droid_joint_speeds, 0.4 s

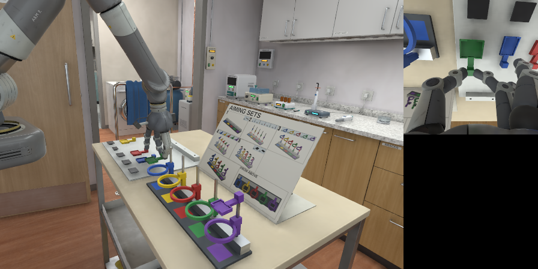R joints 29 29 16 118 -21 33 -88, 546 -126 74, 11 0 -99, 26 96 3, 9, tips 0 -18 175, 30 100 174, 0 15 176, -30 102 173. Torso joints 785. Base. Camera -36 -833 431, 72 63 -29, 67 -74 5

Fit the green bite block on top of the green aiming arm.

[0.45, -0.32, 0.13, -0.06, 0.10, 0.44, -0.63, 1.00, 0.000, 0.000, 0.000, 0.000, -0.008, 0.003, 0.000, 0.000, 0.000, 0.000, -0.015, 0.008, 0.000, 0.000, 0.000, 0.000]
